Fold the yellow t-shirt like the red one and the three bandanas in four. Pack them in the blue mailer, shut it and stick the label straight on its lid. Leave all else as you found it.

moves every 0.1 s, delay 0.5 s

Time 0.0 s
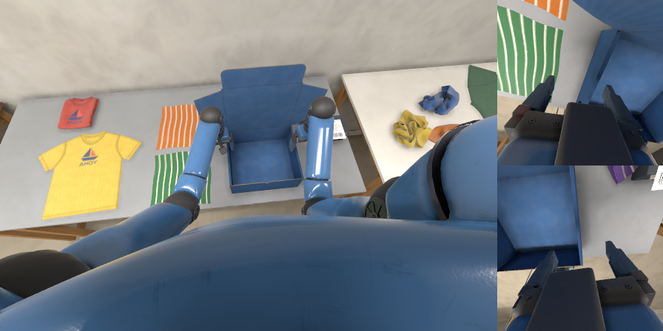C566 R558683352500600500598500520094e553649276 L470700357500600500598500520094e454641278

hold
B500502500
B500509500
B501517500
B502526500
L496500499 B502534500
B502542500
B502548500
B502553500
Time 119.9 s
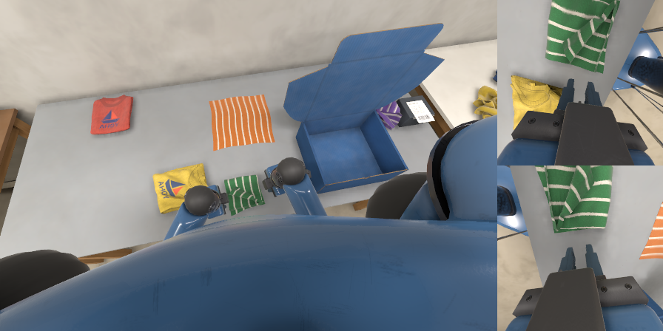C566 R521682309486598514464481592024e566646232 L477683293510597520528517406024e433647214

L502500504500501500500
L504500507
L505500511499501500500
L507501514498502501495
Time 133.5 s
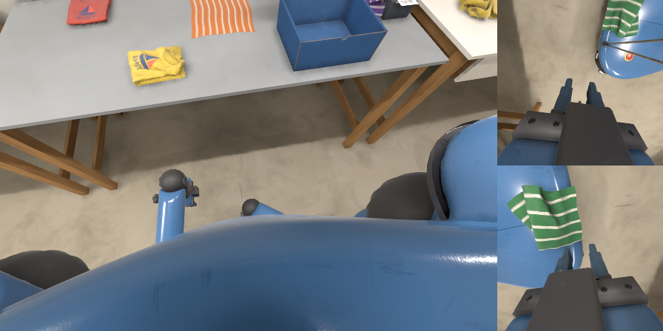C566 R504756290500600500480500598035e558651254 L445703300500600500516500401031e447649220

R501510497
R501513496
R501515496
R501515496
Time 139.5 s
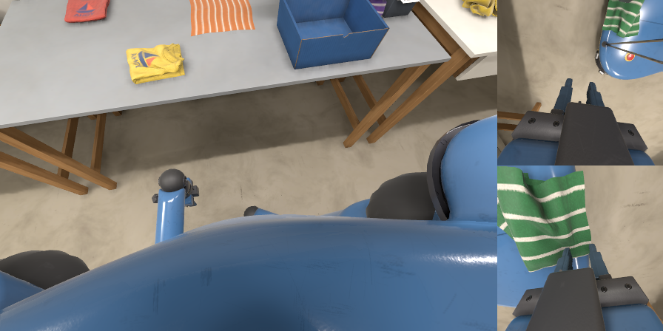C566 R506774287500600500480500598035e546651262 L445702300500600500516500401031e447649220

hold
R500500500500500500497
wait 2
R500500500500500500508
R500500500500500500497
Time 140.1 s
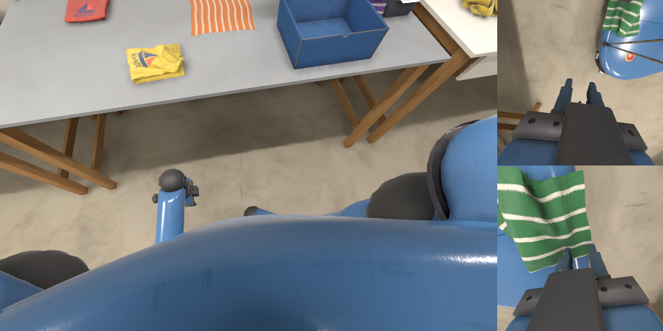C566 R506774287500600500480500598032e546651262 L445702300500600500516500401031e447649220

hold
hold
hold
R500500500500500500497
hold
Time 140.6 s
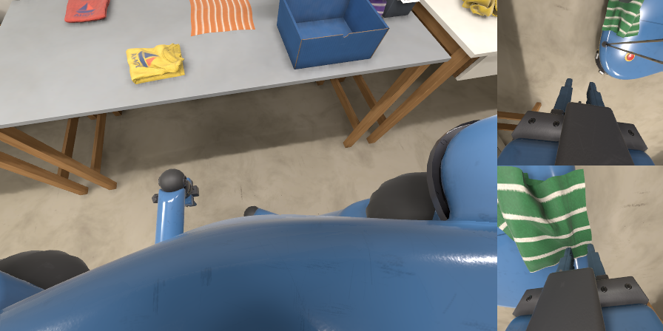C566 R506774287500600500480500598029e546651262 L445702300500600500516500401031e447649220

R500499500500500500497
hold
R500500499500500500497
hold
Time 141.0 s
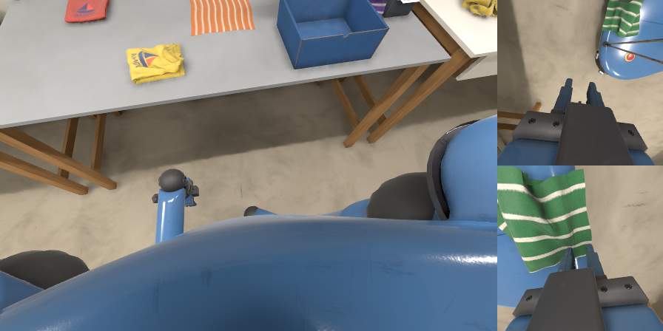C566 R506774287500600500480500598026e546651262 L445702300500600500516500401031e447649220

R500500500500500500497
hold
R500500500500500500497
hold
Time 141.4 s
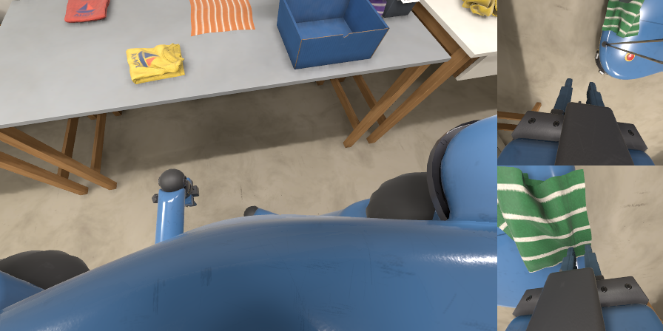C566 R506774287500600500480500598020e546651262 L445702300500600500516500401031e447649220

R500500500501500500497
hold
R500499500500500500497
hold
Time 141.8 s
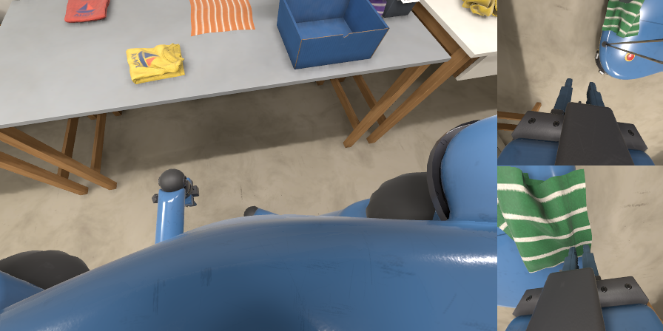C566 R506774287500600500480500598014e546651262 L445702300500600500516500401031e447649220

R501500500
hold
hold
hold
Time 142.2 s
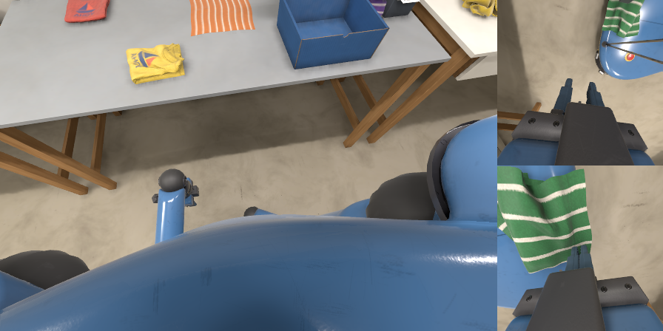C566 R506774287500600500480500598005e546651262 L445702300500600500516500401031e447649220

hold
hold
hold
hold
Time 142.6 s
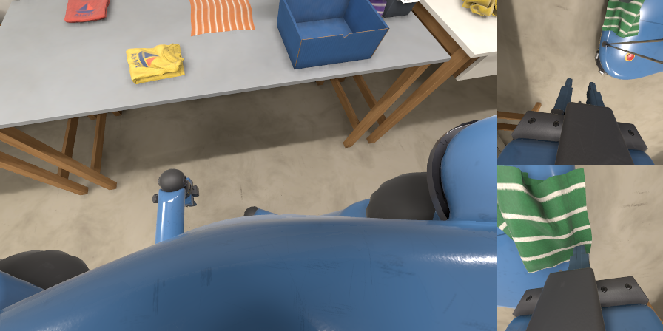C566 R506774287500600500480500598000e546651262 L445702300500600500516500401031e447649220

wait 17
R500498500500500500540
R500495500499500500540
R499490499498500500540
R499486498498500500540
R499483498498500500540
R499482496497500499527
R497482493495500499500
R496483491494500499500
R498487486493500499500
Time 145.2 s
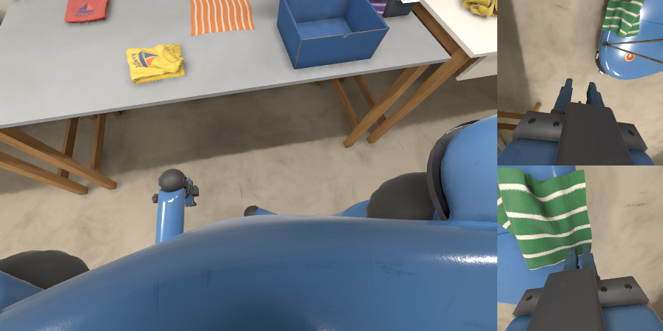C566 R506772287500600499480501598019e549651261 L445702300500600500516500401031e447649220

R498490482493500499500
R499492480494500498500
R499494480494500498500
R500497480493500499500
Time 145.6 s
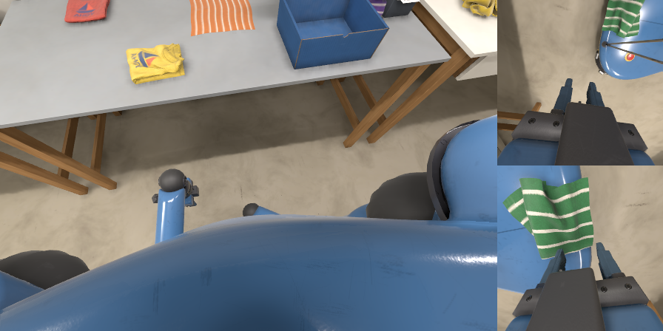C566 R505764285501600494480506598060e554651257 L445702300500600500516500401031e447649220

R501501481494500499500
R501508485
R500514490499500500500
R501518494
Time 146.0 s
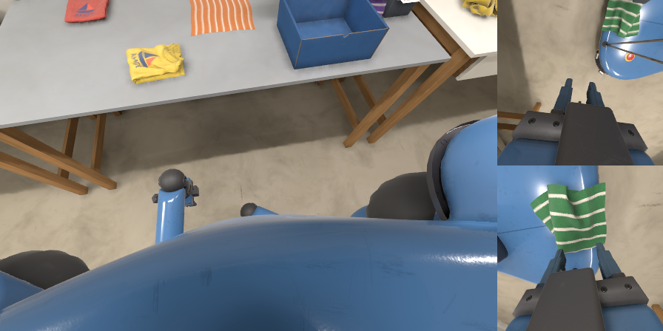C566 R504759277503599484480516597060e556651256 L445702300500600500516500401031e447649220

R500519496
R500517497
R500514499
R501510500
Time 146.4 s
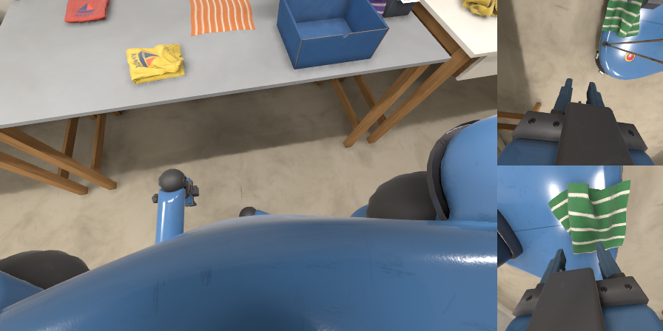C566 R504759270505597477480524595060e556651256 L445702300500600500516500401031e447649220

R500506500
R500503500
hold
hold
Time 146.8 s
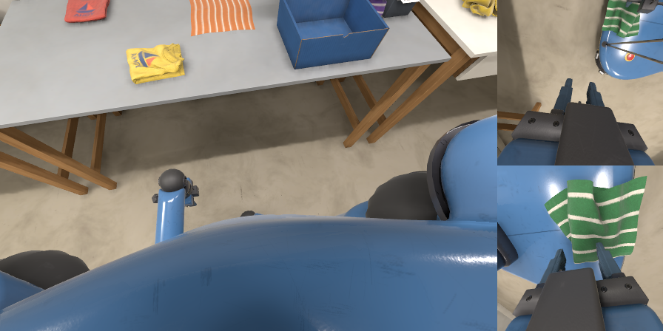C566 R505768267505597476480524595060e550651259 L445702300500600500516500401031e447649220

hold
R500500500500500500496
hold
hold
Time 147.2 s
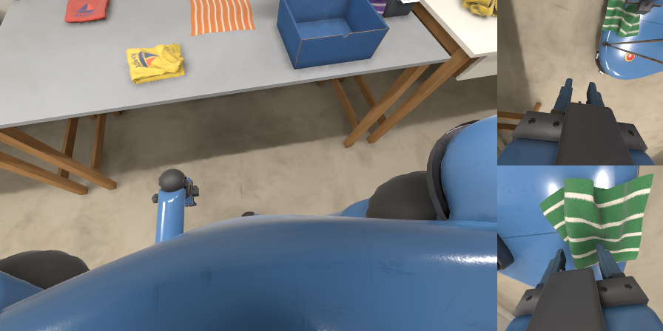C566 R505771267505597477480524595060e546651261 L445702300500600500516500401031e447649220

hold
R500500500500500500496
hold
R500499500500500500496
hold
R500500500499500500496
R500500500
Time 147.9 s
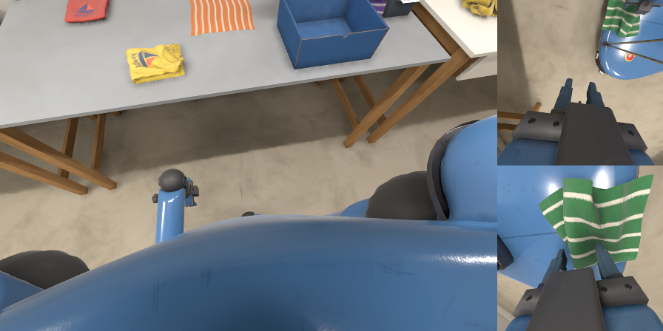C566 R505771267505597477480524595056e546651261 L445702300500600500516500401031e447649220

R500500500500500500496
hold
R500500499500500500496
hold
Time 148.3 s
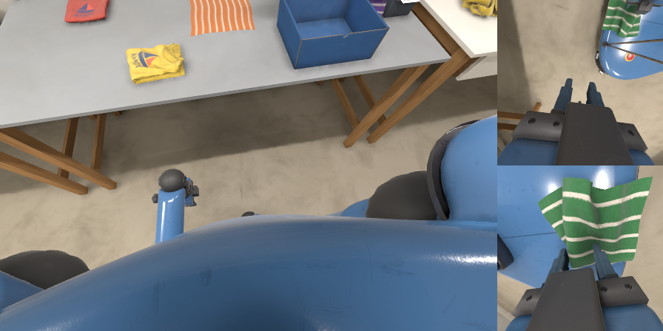C566 R505771267505597477480524595048e547651261 L445702300500600500516500401031e447649220

R500500500500500500496
hold
R500499500500500500496
hold
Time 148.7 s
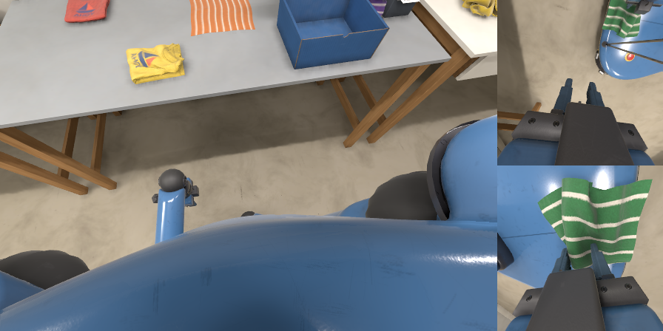C566 R505771267505597476480524595040e546651261 L445702300500600500516500401031e447649220

R501500500500500500496
hold
R500500500500500500496
hold
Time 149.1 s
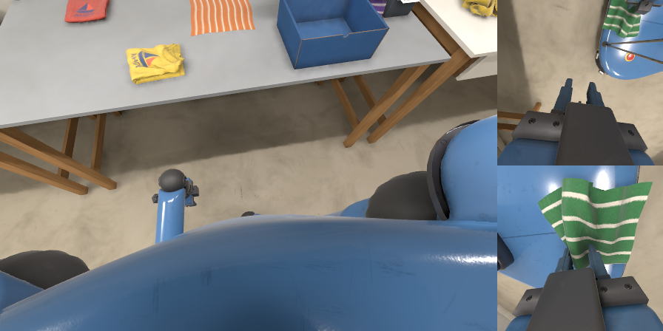C566 R505771267505597476480524595032e546651261 L445702300500600500516500401031e447649220

R500500500500500500496
hold
R500500500500500500496
hold
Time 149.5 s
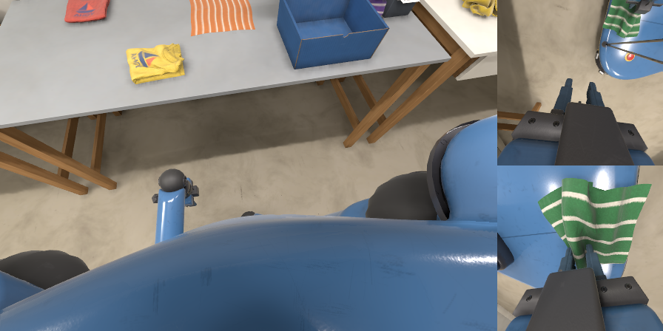C566 R505771267505597476480524595024e546651261 L445702300500600500516500401031e447649220

R500500500500500500497
hold
R500500500500500500497
hold
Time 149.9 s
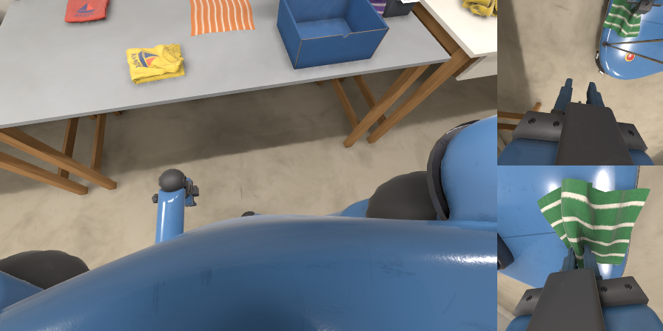C566 R505771267505597476480524595017e546651261 L445702300500600500516500401031e447649220

hold
hold
R500500500500500500497
hold
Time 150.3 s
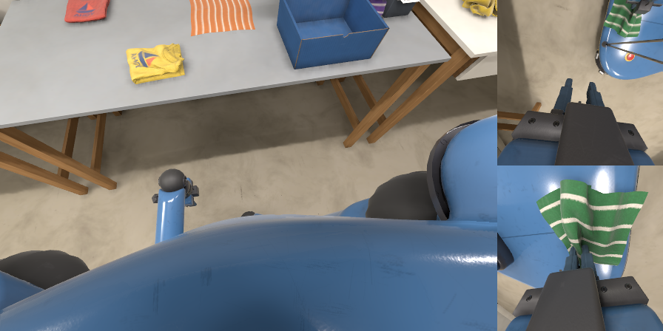C566 R505771267505597476480524595010e546651261 L445702300500600500516500401031e447649220

hold
R500500500500500500506
hold
hold
hold
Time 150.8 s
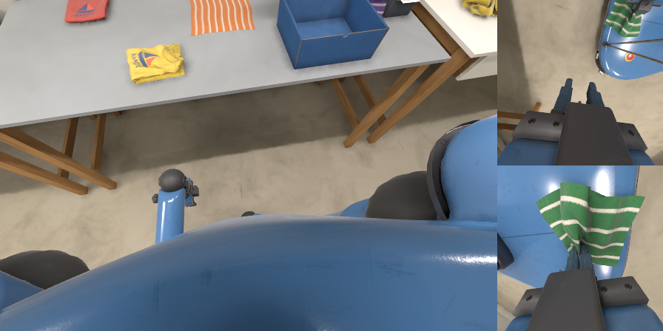C566 R505771267505597476480524595006e546651261 L445702300500600500516500401031e447649220

hold
hold
hold
hold
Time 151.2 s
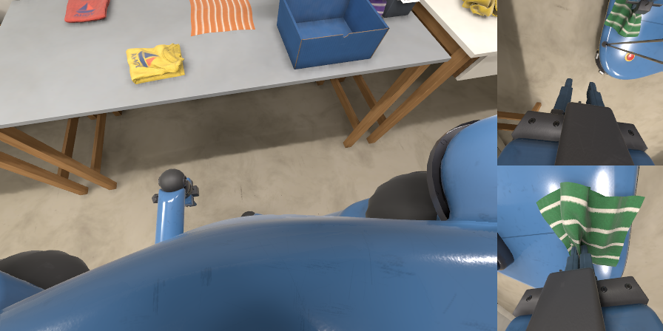C566 R505771267505597476480524595006e546651261 L445702300500600500516500401031e447649220

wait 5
R500498500
R500495500
R500491501
R499488502
R500483504
R500479506
R500477507
R499475509
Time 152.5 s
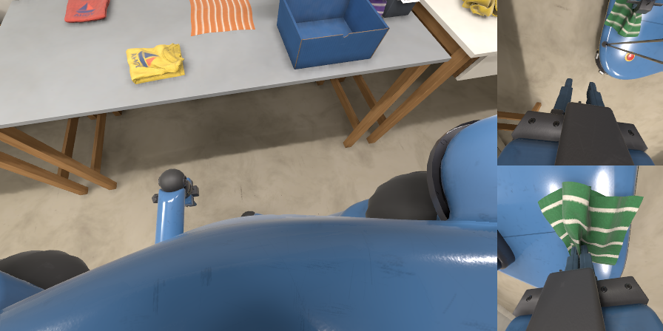C566 R505770267505597476480524595006e548651260 L445702300500600500516500401031e447649220

R499475511502500500500
R499476513503500500500
R499477515504500501500
R500478517504500501500
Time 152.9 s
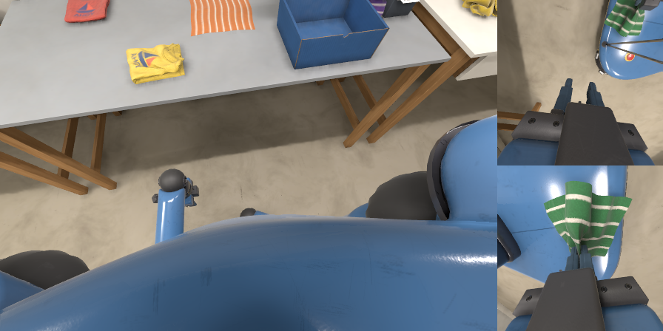C566 R505761269504597476480524595006e554651257 L445702300500600500516500401031e447649220

R501480518504500500500
R500480519504500500500
R499480519503500501500
R500481519503500501500
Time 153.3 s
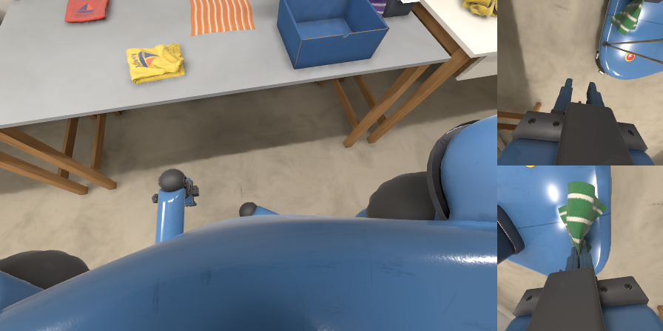C566 R504752274504598478480522596006e560650254 L445702300500600500517500401031e447649220

R501481520503500500500
R500481520504500500500
R499481521504500501500
R500481521504500501500
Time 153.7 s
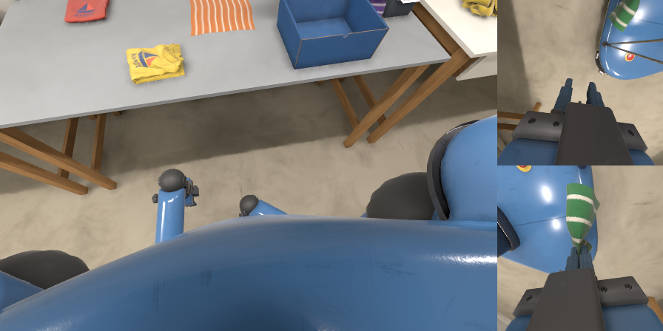C566 R504741283503599485480515597006e563650251 L445702300500600500516500401031e447649220

R500481521504500500500
R500481520504500500500
R500482521504500501500
R500482522504500501500
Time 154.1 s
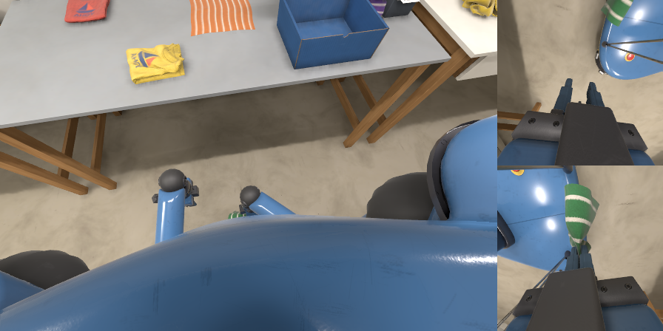C566 R504733292502599490480510597006e563650250 L445702300500600500516500401031e447649220

R500482522504500501500
R499482522505500501500
R500482522505500500500
R500483522504500500500
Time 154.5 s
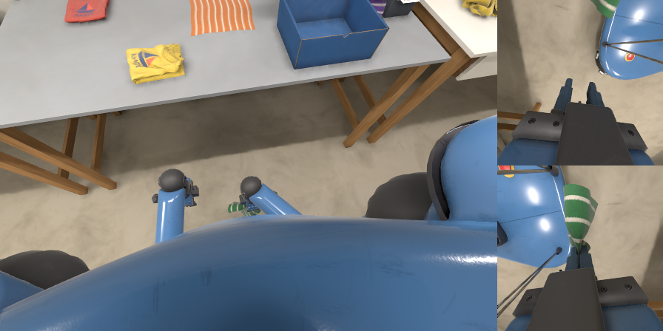C566 R504725300501600495480505598006e561650250 L445702300500600500516500401031e447649220

R500485521504500501500
R500486519504500501500
R500488516503500500500
R500491513503500500500
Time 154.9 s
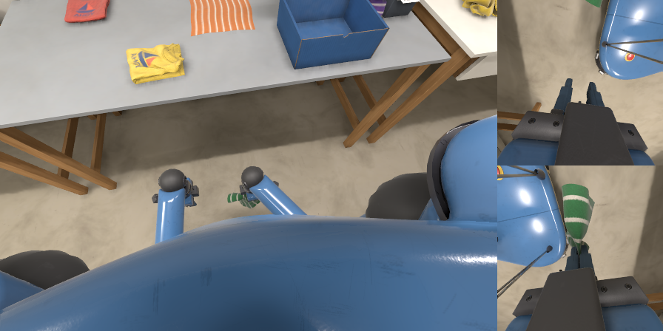C566 R504716311499600502480498598006e559650251 L445702300500600500516500401031e447649220

R500494509
R500497505501500501500
hold
hold
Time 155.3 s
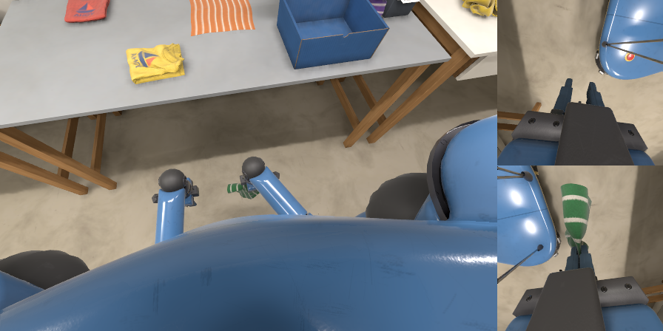C566 R504710319498600507480492598006e557651253 L445702300500600500516500401031e447649220

hold
hold
hold
hold
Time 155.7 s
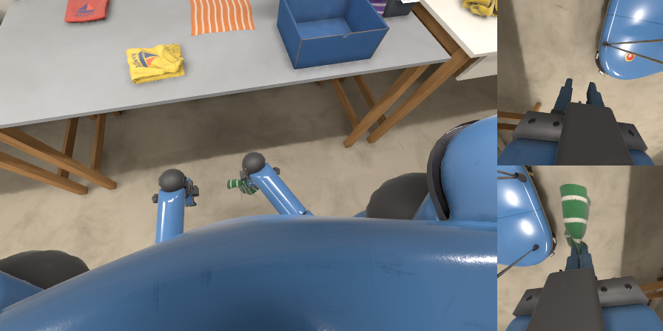C566 R504708323498599510480490597006e555651254 L445702300500600500516500401031e447649220

R500499500
hold
hold
hold
hold
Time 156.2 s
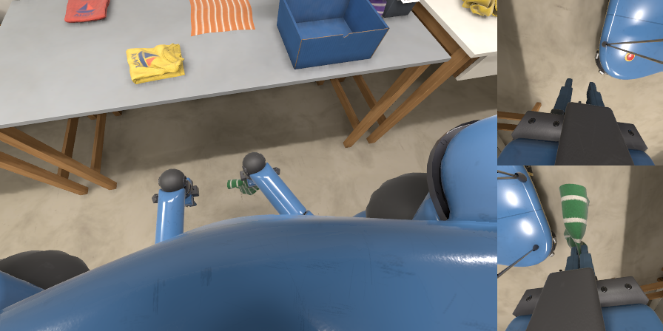C566 R504708323497599510480490597006e555651254 L445702300500600500516500401031e447649220

R499498501501500500500 L500498500
R499495502 L499497501
R499490504502500500500 L498495502501500500500
R499486507503500500500 L498493503502499500500
R498480509503500501500 L497490504502499501500
R498476511504500501500 L496487505503500501500
